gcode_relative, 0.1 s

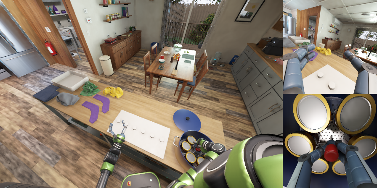R 270 -472 984, 0 0 -100, -99 -12 0, 0, tips 0 -8 143, 12 2 144, -12 0 144. L 499 142 1113, 98 15 16, 13 -99 11, 76, tips 0 47 145, 12 -46 147, -12 -47 147. Base. Camera 114 -14 1834, 70 -8 -71, -11 -99 0

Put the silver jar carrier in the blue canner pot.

T1 G91 G1 X-0.3 Y0.5 Z-2.2
